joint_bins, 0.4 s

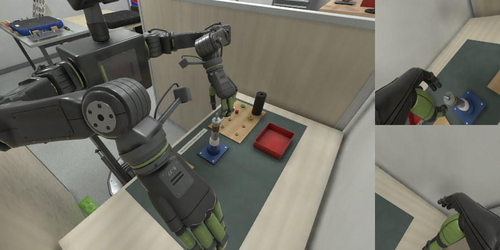R joints 108 36 -91 66 -99 73 -149, 653 -245 310, 0 0 -100, 100 0 0, 96, tips 15 -12 123, 21 106 124, 4 106 125, -13 107 122, -28 104 102. L joints 95 47 -81 117 69 -76 53, 481 120 229, 2 -1 -100, -94 33 -2, 39, tips 15 -20 124, 24 -74 125, 6 -74 125, -10 -40 66, -21 -39 59. Torso joints 327. Base. Camera 739 -344 645, -49 55 -68, 77 64 -3

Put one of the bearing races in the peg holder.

128 128 128 128 128 128 128 255 128 128 128 128 128 128 128 128 128 128 128 128 128 128 128 116 125 122 132 110 134 137 79 128 124 128 128 132 128 128 134 128 128 128 128 128 128 128 128 128 128 128
